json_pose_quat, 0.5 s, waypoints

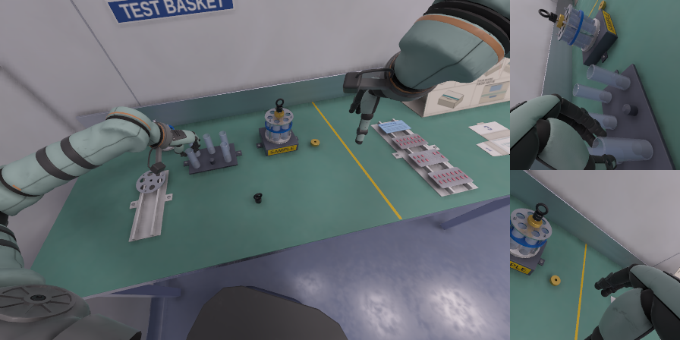R 527 -99 230, 0 0 -100, 100 0 0, 81, tips 13 -10 103, 18 89 104, 3 90 105. L 501 334 84, 19 28 -94, -83 56 0, 19, tips 12 -22 104, 18 -53 106, 3 -54 105. Base. Camera 197 23 464, 57 19 -80, 24 -97 -6
{"right": {"position": [0.527, -0.099, 0.230], "rotation": [0.001, -0.708, -0.706, 0.001], "gripper": 0.081, "thumb": [0.013, -0.010, 0.103], "index": [0.018, 0.089, 0.104], "middle": [0.003, 0.090, 0.105]}, "left": {"position": [0.501, 0.334, 0.084], "rotation": [0.153, -0.461, 0.870, 0.082], "gripper": 0.019, "thumb": [0.012, -0.022, 0.104], "index": [0.018, -0.053, 0.106], "middle": [0.003, -0.054, 0.105]}, "base": [0.000, 0.000, 0.000]}

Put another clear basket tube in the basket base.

{"right": {"position": [0.528, -0.099, 0.230], "rotation": [0.001, -0.708, -0.706, 0.002]}, "left": {"position": [0.501, 0.334, 0.100], "gripper": 0.004, "thumb": [0.013, -0.034, 0.101], "index": [0.018, -0.044, 0.103], "middle": [0.004, -0.049, 0.104]}}
